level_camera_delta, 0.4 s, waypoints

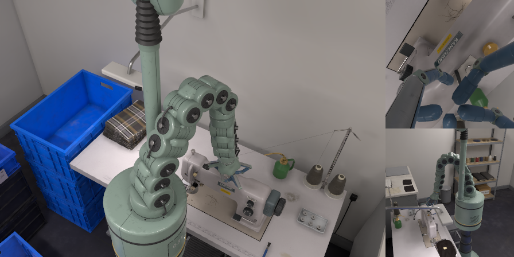R 206 1293 970, 19 95 24, 70 -30 64, 9, tips 0 0 192, 15 -5 133, 9 13 133, -9 13 133, -15 -5 133. Camera 2318, 2 71 70, 100 -3 0

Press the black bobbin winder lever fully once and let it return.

R494499504500500500500t500500500i500500501m500500500r500500500l500500501
